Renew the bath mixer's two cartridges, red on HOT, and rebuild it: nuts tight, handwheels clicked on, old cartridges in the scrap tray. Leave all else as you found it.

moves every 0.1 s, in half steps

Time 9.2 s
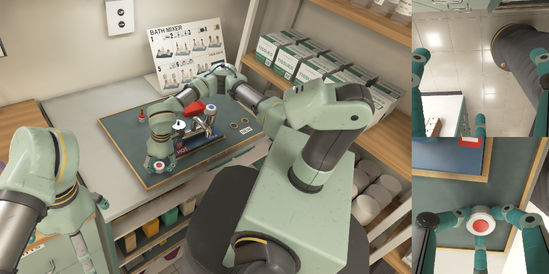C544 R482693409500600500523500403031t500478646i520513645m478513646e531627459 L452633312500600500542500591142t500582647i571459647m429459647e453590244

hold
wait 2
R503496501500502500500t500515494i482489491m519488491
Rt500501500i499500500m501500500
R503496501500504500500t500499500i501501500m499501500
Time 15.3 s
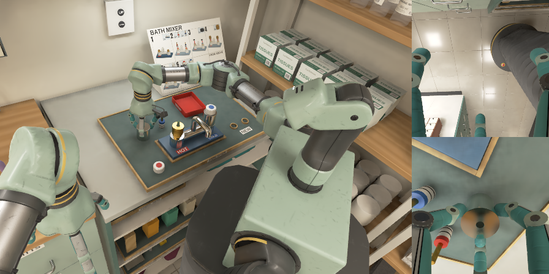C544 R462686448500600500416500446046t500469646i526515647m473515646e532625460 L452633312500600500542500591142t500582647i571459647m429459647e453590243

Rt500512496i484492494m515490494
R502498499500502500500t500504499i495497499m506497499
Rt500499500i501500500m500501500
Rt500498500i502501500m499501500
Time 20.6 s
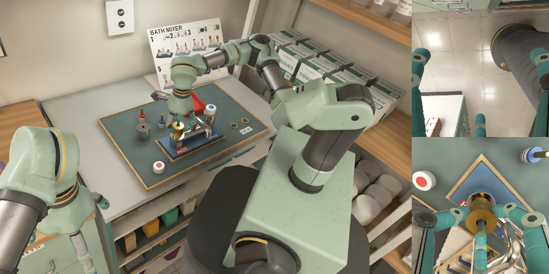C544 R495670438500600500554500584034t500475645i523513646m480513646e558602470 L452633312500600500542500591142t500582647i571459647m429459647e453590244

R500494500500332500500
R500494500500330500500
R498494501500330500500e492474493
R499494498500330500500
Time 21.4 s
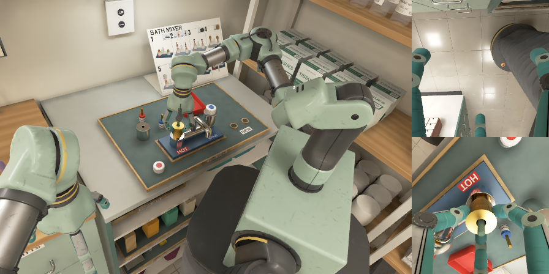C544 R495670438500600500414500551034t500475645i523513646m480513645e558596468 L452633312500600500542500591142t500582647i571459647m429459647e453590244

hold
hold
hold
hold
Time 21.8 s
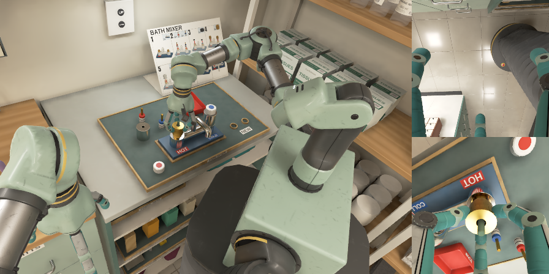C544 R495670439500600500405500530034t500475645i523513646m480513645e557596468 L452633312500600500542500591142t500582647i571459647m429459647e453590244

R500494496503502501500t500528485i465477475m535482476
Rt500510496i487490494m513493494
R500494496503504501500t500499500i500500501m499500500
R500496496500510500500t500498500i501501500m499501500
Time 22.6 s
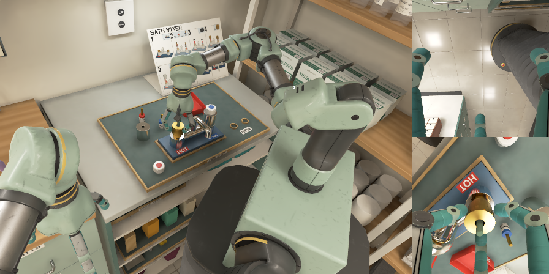C544 R495670438500600500416500554043t500470646i526515647m476515646e557597468 L452633312500600500542500591142t500582647i571459647m429459647e453590244

R503498498498664501500t500500499e497518502
R503498498500668500500m498501500
R503498498500668500500m498501500
R502496499500668500500t500499501
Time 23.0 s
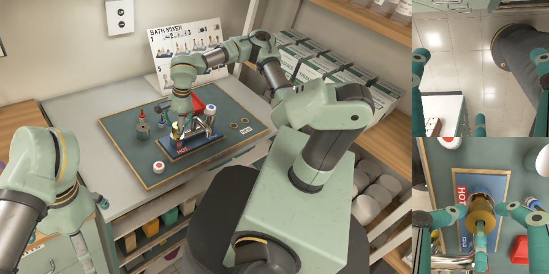C544 R495670438500600500483500599045t500470645i528516647m475516646e557599469 L452633312500600500542500591142t500582647i571459647m429459647e453590244

R502498499500668500500t500498501m498500500
R502496499501668502500t500498501
R502498499501668502500m498500501
R502498499501668502500
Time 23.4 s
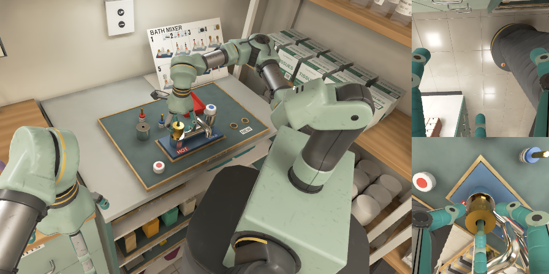C544 R495670438500600500572500570048t500468646i528516647m472516646e558603470 L452633312500600500542500591142t500582647i571459647m429459647e453590244

R502498499500668500500t500499500e494520501
R502498499498670501500
R502496499500670500500
R503498498500670500500
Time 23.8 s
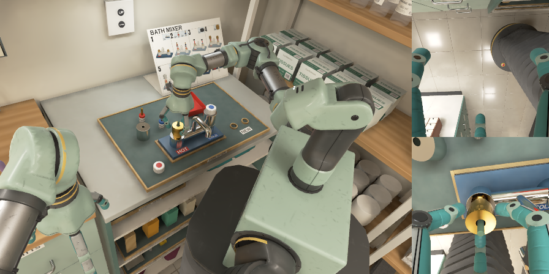C544 R495670438500600500600500501049t500467646i528516647m471517647e558606470 L452633312500600500542500591142t500582647i571459647m429459647e453590244

R502498499500668500500
R502498499500668500500
R502498499500668500500
R502498499500668500500
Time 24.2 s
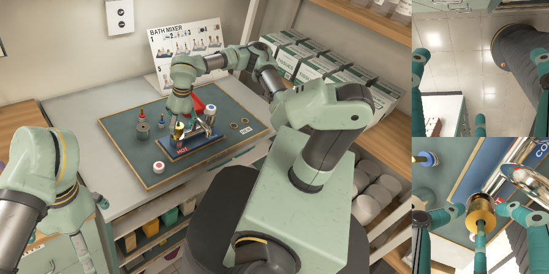C544 R495670438500600500557500418050t500467646i528516647m471517647e558610471 L452633312500600500542500591142t500582647i571459647m429459647e453590244

R502498499500668500500e496520500
R502498499501668502500
R502496499501668502500
R503498498500660500500
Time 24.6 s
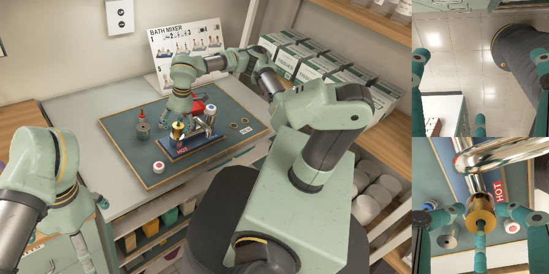C544 R495670438500600500486500401050t500467646i528516647m471517647e558613471 L452633312500600500542500591142t500582647i571459647m429459647e453590244

R502496499500620500500
R502498499500574500500
hold
hold
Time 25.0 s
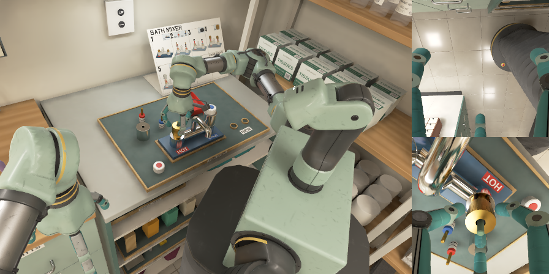C544 R495670438500600500430500428050t500467646i528516647m471517647e557616471 L452633312500600500542500591142t500582647i571459647m429459647e453590244

hold
hold
R502498499500498500500t500503501i496498500m504498500
Rt500511501i490494500m511494500
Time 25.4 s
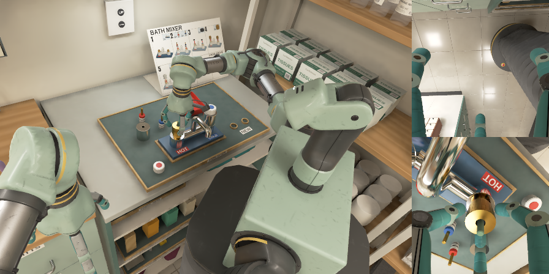C544 R495670438500600500429500429048t500468646i528516647m472516647e557616471 L452633312500600500542500591142t500582647i571459647m429459647e453590244

Rt500511500
R502496499500490500500t500503499i497498499m504498499
R502498499500452500500t500507496i490494495m509494495
R502498499500406500500t500512493i482490490m517490490
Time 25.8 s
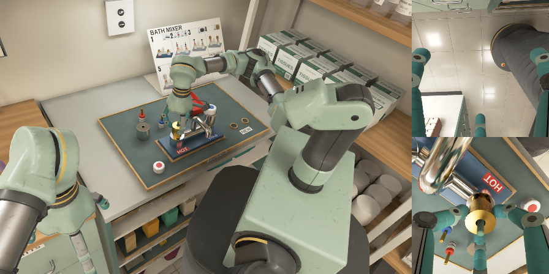C544 R495670438500600500437500422037t500473646i523514647m477513647e557616471 L452633312500600500542500591142t500582647i571459647m429459647e453590244

R502496499500366500500t500510496i486491493m514493493
R502494499500344500500
R502494499500334500500
R502494499500332500500i487490494
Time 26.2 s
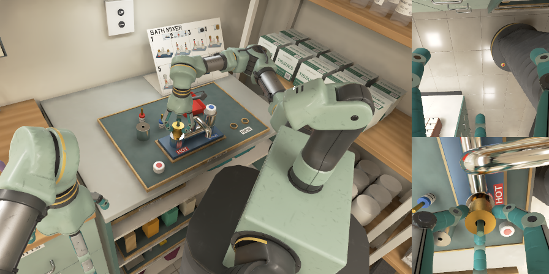C544 R495670438500600500509500400037t500473646i522514646m477512646e557613471 L452633312500600500542500591142t500582647i571459647m429459647e453590244

R502496499500330500500
R502494499500330500500
R502494499500330500500
R502494499500330500500
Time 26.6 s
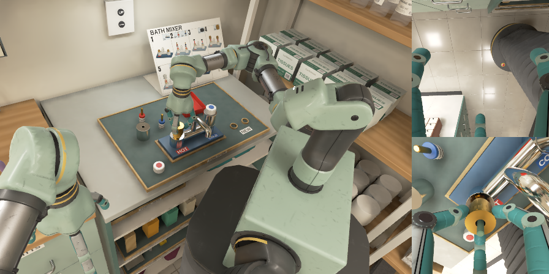C544 R495670438500600500582500443037t500473646i522514646m477512646e558609470 L452633312500600500542500591142t500582647i571459647m429459647e453590244

R502496499500330500500t500511496i486489493m516494493e495470496
R502496499500330500500t500509496i488490493m514495494
R502494499500330500500t500511496i486488493m516494493
R502494499500330500500t500509496i488490493m514495494
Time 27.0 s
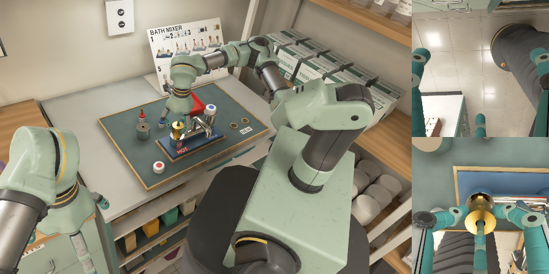C544 R495670438500600500599500516037t500473646i523514646m477513646e557605470 L452633312500600500542500591142t500582647i571459647m429459647e453590244

R502494499500330500500t500511496i486489493m516493493
R502496499500330500500t500509497i488490494m514495495
R502494499500330500500t500511496i486489493m516494493
R502496499500330500500t500513495i484488491m518492492
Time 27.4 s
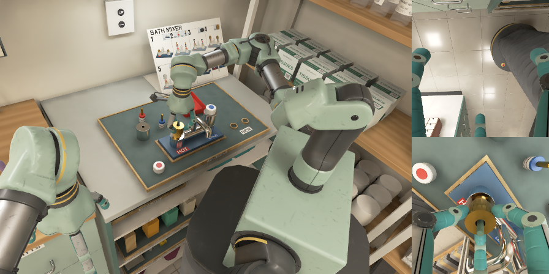C544 R495670438500600500542500591037t500473646i523513646m478513646e558602470 L452633312500600500542500591142t500582647i571459647m429459647e453590244

R502494499500330500500t500509497i488490494m513495495
R501494497500328500500e494474494
R501494497500328500500
R501496497500330500500
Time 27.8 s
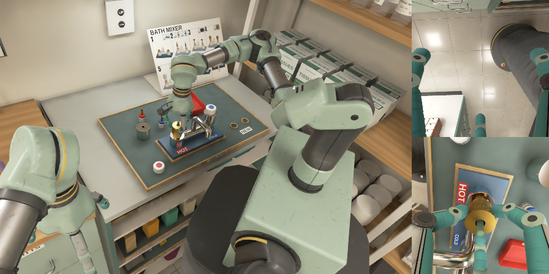C544 R495670438500600500457500590037t500473646i523513646m478513646e557598469 L452633312500600500542500591142t500582647i571459647m429459647e453590244

R501496497500330500500m513495494
R501496497500338500500t500511496i485489493m515494493
R501494497500378500500i487490493
R501496497500426500500t500512495i484488492m516493493
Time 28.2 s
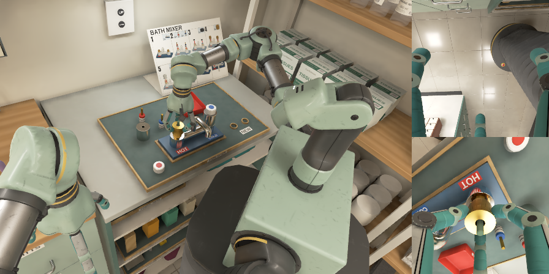C544 R495670438500600500408500540037t500473646i523513646m478513646e557596468 L452633312500600500542500591142t500582647i571459647m429459647e453590244

Rt500514495i483487491m518492492
Rt500515494i481487490m519492491
Rt500513495i483488491m517493492
Rt500514494i482487490m519492491
Rt500511496i486490493m514493494
Rt500504499i495496498m505498498
R503494496500502500500t500499500i501500500m499500500
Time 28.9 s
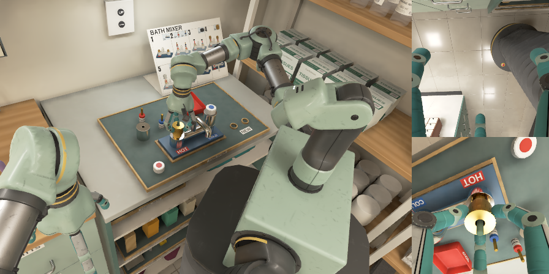C544 R495670438500600500404500526037t500473646i523513646m477513646e557595468 L452633312500600500542500591142t500582647i571459647m429459647e453590244

Rt500498500i502501500m498501500
R503496498500510500500t500497500i503502500m498502500
R502496499500548500500t500497500i503502500m498502500
R502498499500594500500
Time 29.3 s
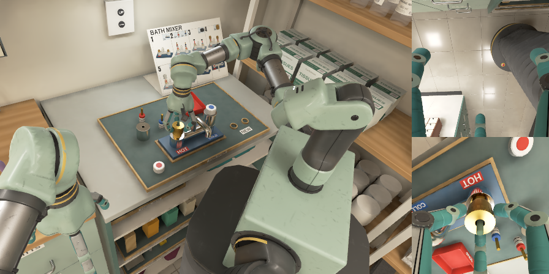C544 R495669438500600500407500536045t500469646i526515646m474515646e557595468 L452633312500600500542500591142t500582647i571459647m429459647e453590244

R502498499500634500500
R502500499500654500500t500499500i501501500m498501500e497512502
R503498501500664500500i501501500m498501500
R502498499500668500500t500499500m498501500
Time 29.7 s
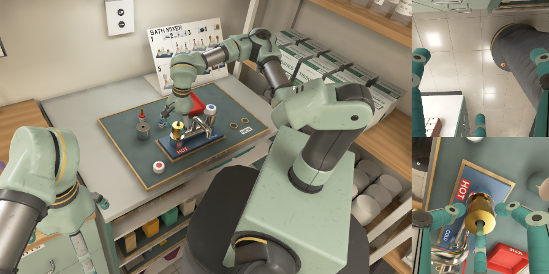C544 R495669438500600500449500586047t500468646i528516646m473516646e557597469 L452633312500600500542500591142t500582647i571459647m429459647e453590244

R502498499500670500500
R502498499500670500500
R502498499501668502500
R503498498500668500500
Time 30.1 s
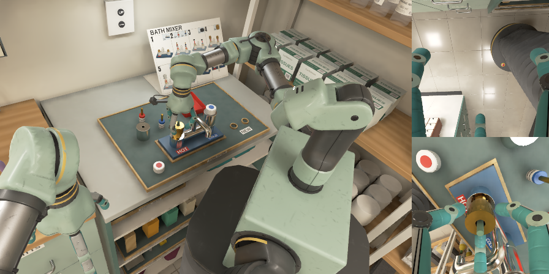C544 R495669438500600500533500595049t500467646i528516646m472516646e558600469 L452633312500600500542500591142t500582647i571459647m429459647e453590244

R503496498500668500500
R503496498500670500500
R502496499500670500500
R502498499500670500500
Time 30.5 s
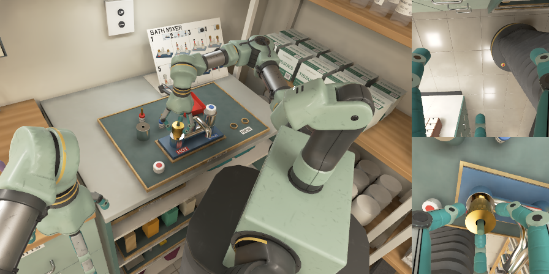C544 R495669438500600500597500526049t500467646i528516646m472516646e558604470 L452633312500600500542500591142t500582647i571459647m429459647e453590244

R502498499500670500500
R502498499500670500500
R502498499500670500500e497522502
R502498499500668500500
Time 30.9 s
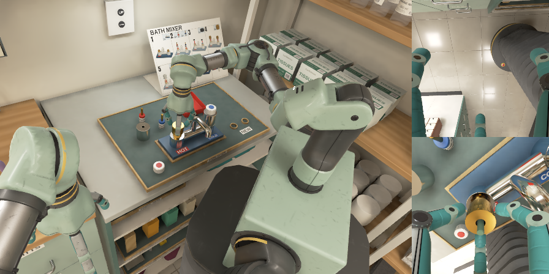C544 R495669438500600500588500452049t500467646i528516646m472516646e558608470 L452633312500600500542500591142t500582647i571459647m429459647e453590244

R502498499500668500500
R502498499500668500500
R502498499500670500500
R502498499500662500500
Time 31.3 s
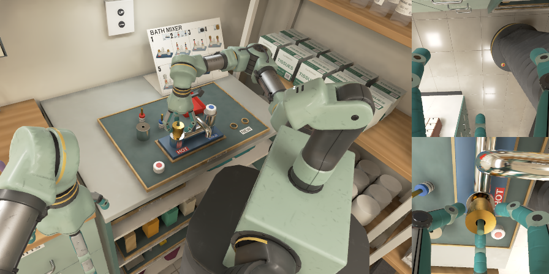C544 R495669438500600500510500400049t500467646i528516646m472516646e558611471 L452633312500600500542500591142t500582647i571459647m429459647e453590244

R502498499500622500500
hold
hold
hold
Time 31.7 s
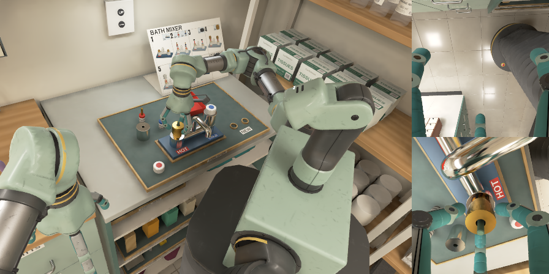C544 R495669438500600500468500405049t500467646i528516646m472516646e558614471 L452633312500600500542500591142t500582647i571459647m429459647e453590244

hold
hold
Rt500504500i497498500m503498500
R502498499500498500500t500511500i490494500m510494500
Rt500511500m510494500
